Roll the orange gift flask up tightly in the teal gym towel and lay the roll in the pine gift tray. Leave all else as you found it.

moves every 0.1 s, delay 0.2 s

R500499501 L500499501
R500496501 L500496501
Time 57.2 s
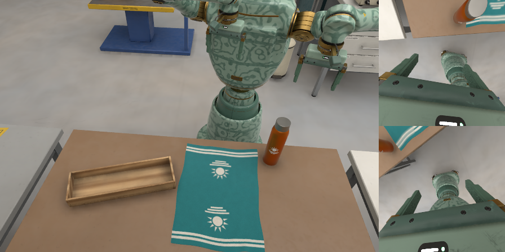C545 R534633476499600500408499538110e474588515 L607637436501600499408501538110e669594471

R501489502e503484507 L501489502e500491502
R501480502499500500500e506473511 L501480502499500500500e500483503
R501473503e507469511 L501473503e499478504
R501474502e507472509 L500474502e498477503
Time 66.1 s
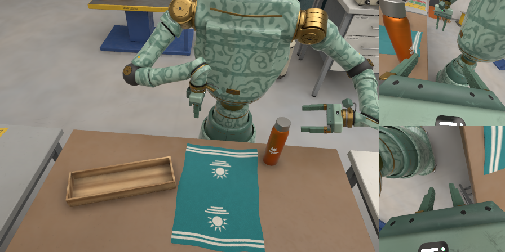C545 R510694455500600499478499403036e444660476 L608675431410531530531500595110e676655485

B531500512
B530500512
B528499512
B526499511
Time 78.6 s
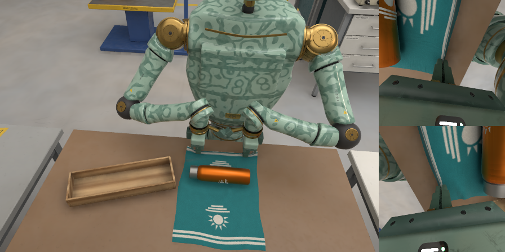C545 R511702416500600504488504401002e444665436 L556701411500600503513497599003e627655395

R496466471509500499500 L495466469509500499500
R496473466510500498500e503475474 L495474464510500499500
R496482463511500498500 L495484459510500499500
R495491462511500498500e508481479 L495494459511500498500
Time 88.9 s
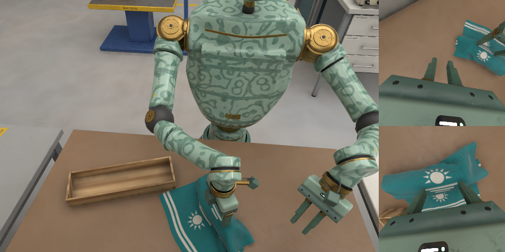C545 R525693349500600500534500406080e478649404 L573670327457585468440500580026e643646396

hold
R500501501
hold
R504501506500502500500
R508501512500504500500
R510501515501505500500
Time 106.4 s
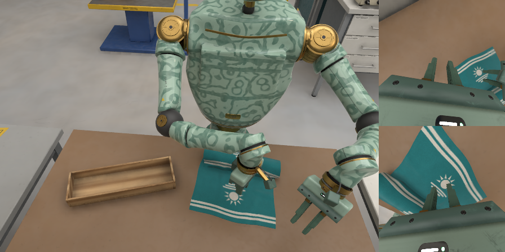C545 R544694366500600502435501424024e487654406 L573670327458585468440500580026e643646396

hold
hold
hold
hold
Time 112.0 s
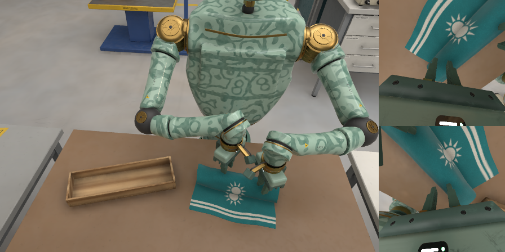C545 R534693388500600501435500424025e469657412 L562692368500600501475499597023e630647391

R495503480 L500491496499500500503
R493503470 L501492501
R492503464e510503499 L501496505
R492503464 L501500505
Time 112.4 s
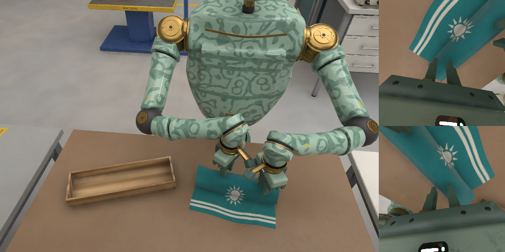C545 R533693380500600500434500424024e470656411 L562689367500600500475500597023e630645390

R492503469 L501504503500500500503
R494503476 L500506501500500500503
R496503487 L500507500
L499508500
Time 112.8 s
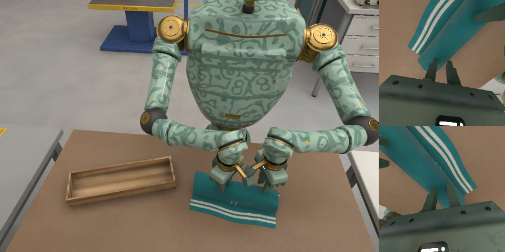C545 R530693368500600501435501424025e474655409 L562690368500600500475500597026e631645390

hold
L500503501
R499504500499500500500
hold
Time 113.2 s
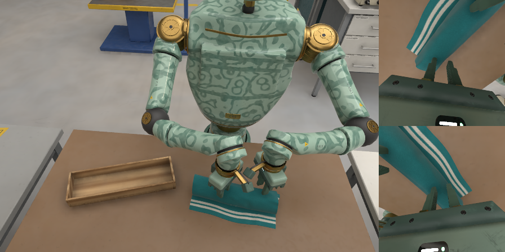C545 R529693366500600501435501424024e474655409 L562692368500600499474501597026e631646391

hold
hold
R499499497 L499503496
R498494494 L498502490
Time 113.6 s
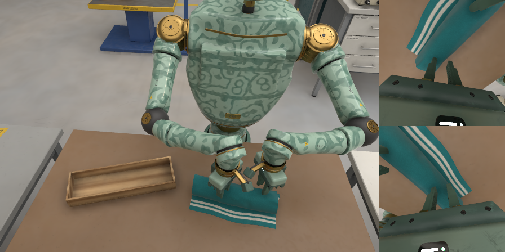C545 R529693366501600501434501424024e474655409 L562692368500600499474501597026e631646391

R499492494 L495502478
R499492497 L492503467
L490503460e474502495
L490502459500500500497
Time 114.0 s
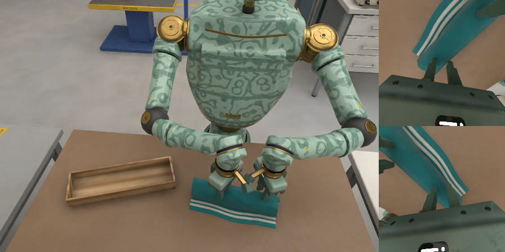C545 R529690364500600500434500425024e474653407 L560692359500600500475500597026e626646389

R500503500 L492502465500500500508
R500507500 L494503474
R501509500 L498503485
R501508500e505508504 L500501495
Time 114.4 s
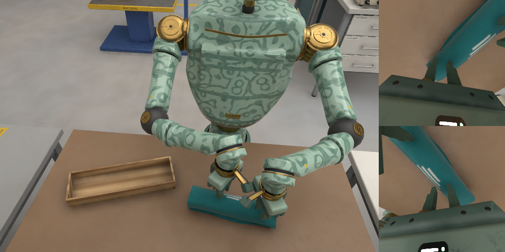C545 R529692364500600500435500424024e474654408 L556692345500600501475499597024e615644386

R500504497 L500497495
R498503491 L500490493
R495503480 L503480498
R493503470 L510474505
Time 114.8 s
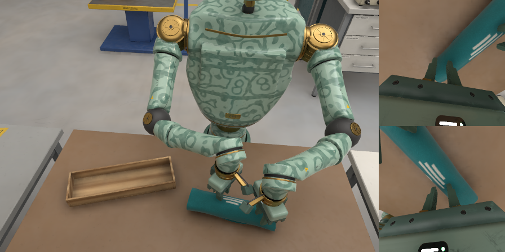C545 R528693362500600500434500425024e476655408 L556690342500600500475500597024e614643385

R491503464 L521477507
R491503462500500500497 L530483507
R492504464499500500490 L533486506
R493502469 L534486506
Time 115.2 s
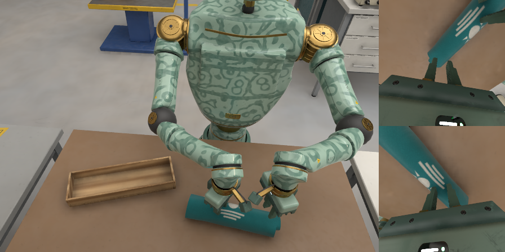C545 R525693345500600501435501424014e482650404 L566680345500600500475500597024e623638385

R495496480499500500510 L533486507
R498490489498499500521 L533486507
R504486501496496501500 L533486507e528493510
R508486509494492503536 L533486507e527494511
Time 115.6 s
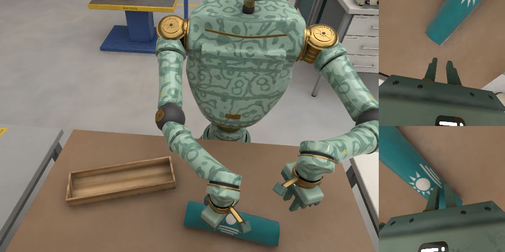C545 R523692338500600501435500424014e487643400 L578675347500600500475500597024e637634388

R511491511493489504500 L533486507
R512495510493487504540 L531487506
R512496508492486504515 L519492504
R512496508492487504520 L506497502
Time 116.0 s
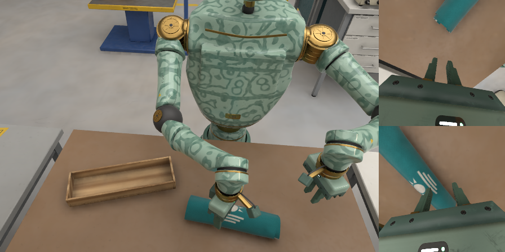C545 R528687342495599489450488414064e485647402 L593669350500600500475500597024e649631393

R512496508493487504500
R512496508493487504515
R512496508492487504500
R511497508493488504500
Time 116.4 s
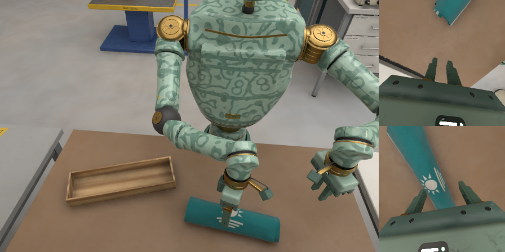C545 R533686345493597478466477409094e484650404 L594669350500600500475500597024e650630393

R507498505496492502500
hold
hold
R500499501500500500500
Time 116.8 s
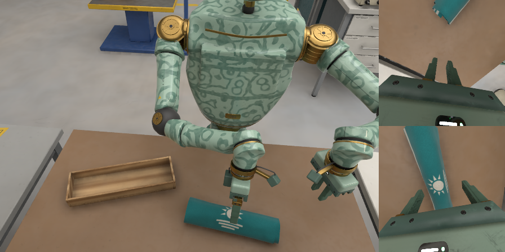C545 R536685347493595470478470407094e483651405 L594669350500600500475500597024e650630393

hold
hold
hold
R502514506496501501493
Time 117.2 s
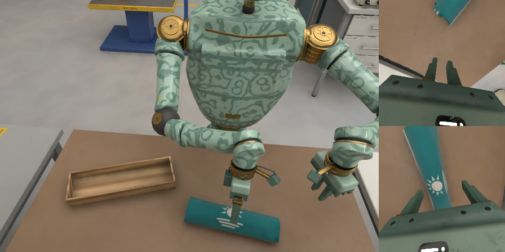C545 R536685347493595470479470407094e483651405 L594669350500600500475500597024e650630393

R503528510492501502491
R501531507492501502500
R499527501495501502500
R498524496
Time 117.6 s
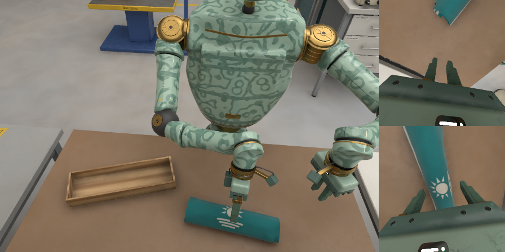C545 R537694350491592462478461410085e482657409 L594669351500600500475500597024e650630393

R498521493499500500460
R499513495500500499460
R499506499500500500490
R499506500500500500490
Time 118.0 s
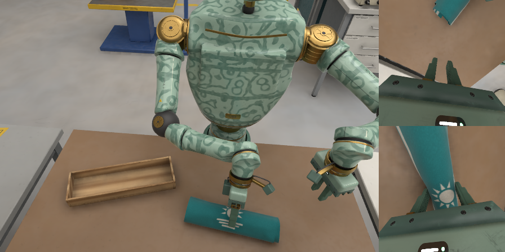C545 R536701348490591460478459411062e482658410 L594668351500600500475500597024e650630393

R499507500501500500490
hold
R499505500
R499494501
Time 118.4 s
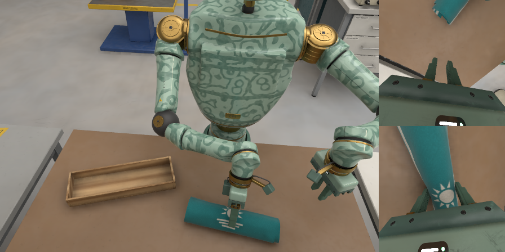C545 R536701348490591460478459412062e482658410 L594668351500600500475500597024e650630393

R500479504
R502463507
R503458510
R502471507
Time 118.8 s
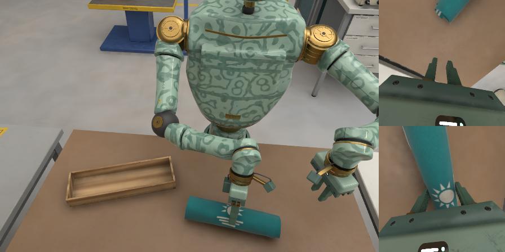C545 R537691350490591461478460411062e482657409 L594669350500600500475500597024e650630393

R500489503
L500500500
hold
hold
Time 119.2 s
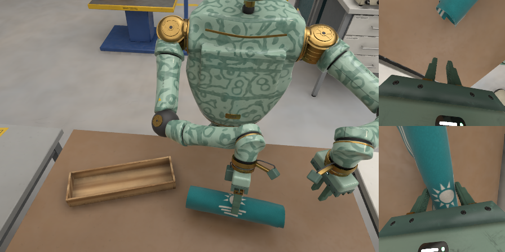C545 R537686351490592461478460411062e482656408 L594669350500600500475500597024e650630393

hold
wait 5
R480498508502497500500
R459498515505495500500
R450499519506494500500
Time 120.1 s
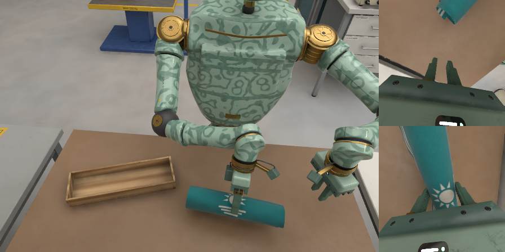C545 R536686351490592461479460411062e479656409 L594669350500600500475500597024e650630393

R450499519507494500500
R450499519507493500500
R450499518507493500500e458498521
R450499518506494500500e461497523
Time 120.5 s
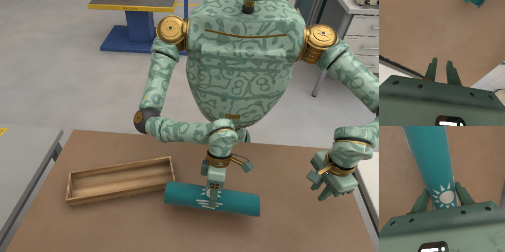C545 R513686359495595470488469406062e459657415 L594669350500600500475500597024e650630393

R451499519506494500500e461495524
R450498519507494500500e462492524
R450498519507493500500
R450498518506493500500
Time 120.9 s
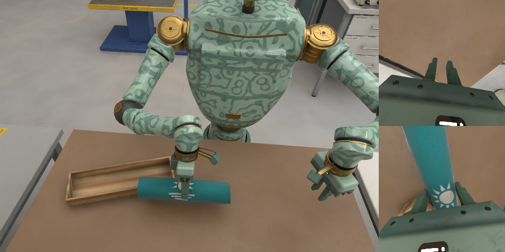C545 R492686367498598479497479402062e443655425 L594669350500600500475500597024e650630393

R450499519506494501500
R451498519507494501500e474489527
R451498518507493500500
R451498518506493500500
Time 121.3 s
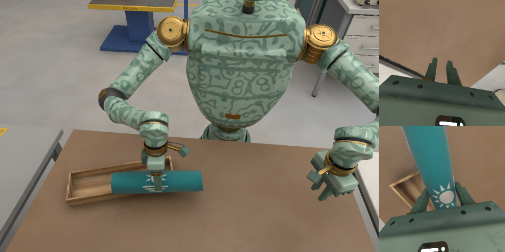C545 R473686373499599487505487401062e430651437 L594669350500600500475500597024e650630393

R451499518506494500500
R455503517506495501500
R462506514505495501500
R477505509e496500512
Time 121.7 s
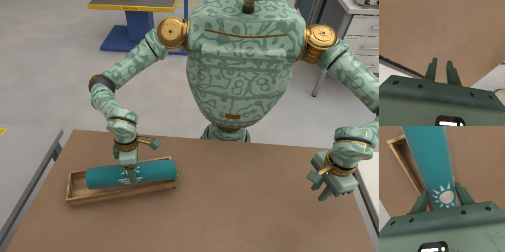C545 R449686381500600498516498401062e421645448 L593669350500600500475500597024e650630393

R491501504501499500500
hold
R500499500
hold
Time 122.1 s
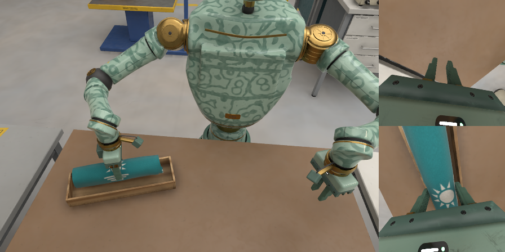C545 R443688384500600500519500402062e420645451 L594669350500600500475500597024e650630393

hold
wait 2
R501498501
hold
hold
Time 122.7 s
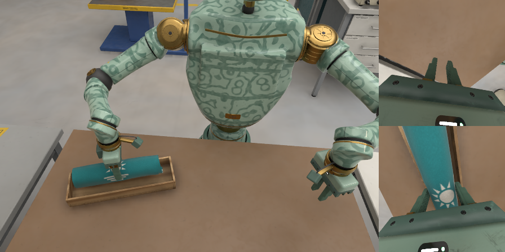C545 R443688384500600500518500402062e420645451 L594669350500600500475500597024e650630393

hold
R500512500
R499524500499499500500
R499526500
R499520500
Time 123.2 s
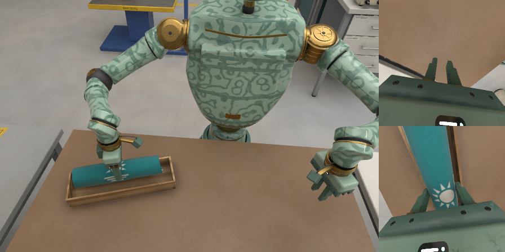C545 R443693384500600500519500402062e421648452 L594669350500600500475500597024e650630393

R500514500500500501500
R500510501
R500505501
hold
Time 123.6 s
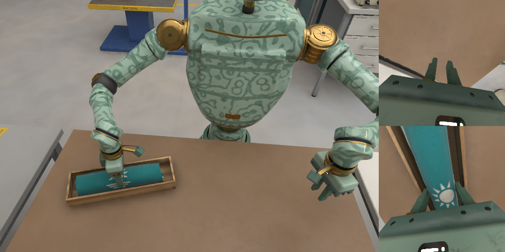C545 R443699384500600500519500402062e423651453 L594668350500600500475500597024e650630393

hold
R500506501501500500510
R500506501500500500509
R500503500
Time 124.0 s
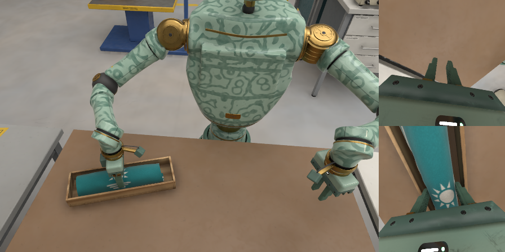C545 R443700384499600500519500402072e423652453 L594669351500600500475500597024e650630393

R500498501500500500500
R501495501
R500486500
R500474500500500500508
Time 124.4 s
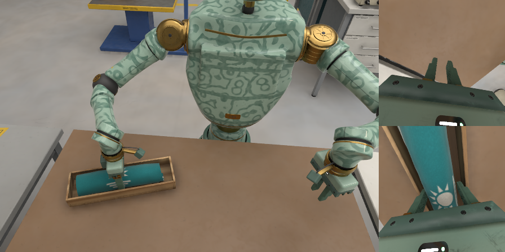C545 R443700384500600500519500402071e423652453 L594669350500600500475500597024e650630393

R500460501
R501451501500500500521
R501448501e490472491
R500452501e492475492
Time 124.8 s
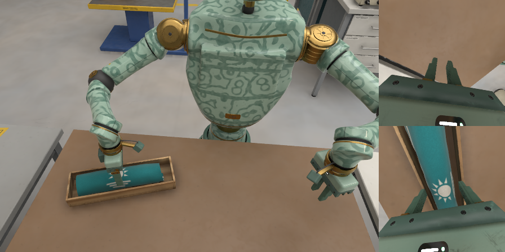C545 R443688384499600499519500402094e419643451 L594669350500600500475500597024e650630393

R500471501
hold
R500499500
hold
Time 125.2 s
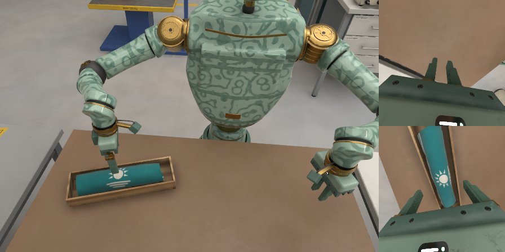C545 R443672384499600499519500402100e417636449 L594669350500600500475500597024e650630393

hold
hold
hold
hold
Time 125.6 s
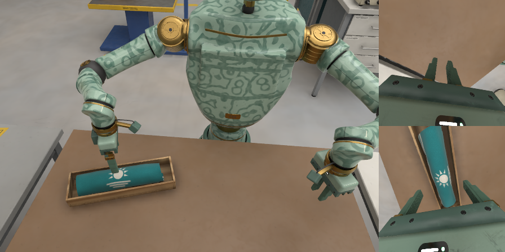C545 R443672384499600500519500402100e417636449 L594669350500600500475500597024e650630393

hold
hold
hold
hold
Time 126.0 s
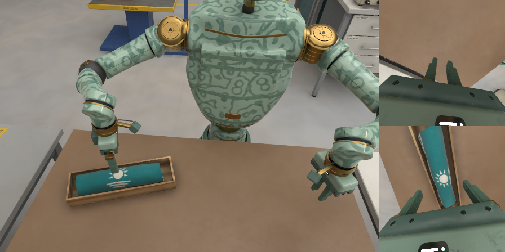C545 R443672384499600500519500402100e417636449 L594669350500600500475500597024e650630393

hold
hold
hold
hold
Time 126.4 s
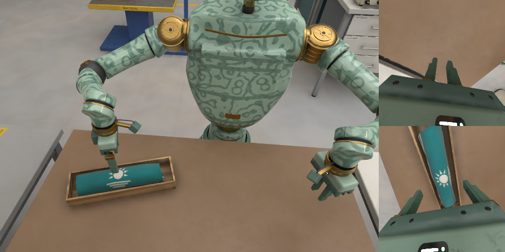C545 R443672384499600500519500402100e417636449 L594669350500600500475500597024e650630393

done
